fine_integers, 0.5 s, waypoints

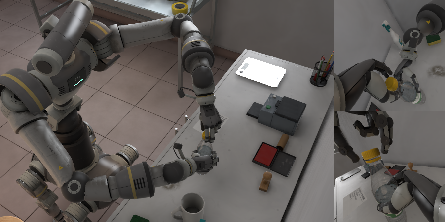R 656 120 108, -36 77 -54, 91 42 0, 50, tips 14 8 105, 17 70 105, 3 71 105, -11 68 102, -23 68 92. L 655 120 216, 0 0 -100, -73 68 -1, 42, tips 13 -12 104, 20 -67 105, 6 -67 105, -8 -34 55, -18 -33 50. Camera 968 -569 1093, -40 58 -71, 84 54 -3
65558,11963,10801,-11857,-18651,-6536,4961,1434,841,10467,1723,6986,10515,281,7138,10532,-1067,6835,10191,-2326,6793,9169,65488,11985,21570,-12566,28769,-85,4223,1265,-1198,10422,2038,-6663,10519,566,-6699,10529,-839,-3357,5546,-1800,-3254,5014

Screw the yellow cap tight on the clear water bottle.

65589,11955,10772,-11864,-18648,-6534,3467,1334,3740,9867,1709,5317,10255,300,6398,10435,-1044,6402,10131,-2321,6778,9171,65706,12075,21584,-12560,28798,-59,3368,1270,-1721,10413,2021,-6115,10522,563,-6044,10514,-839,-3457,5547,-1748,-3268,4963
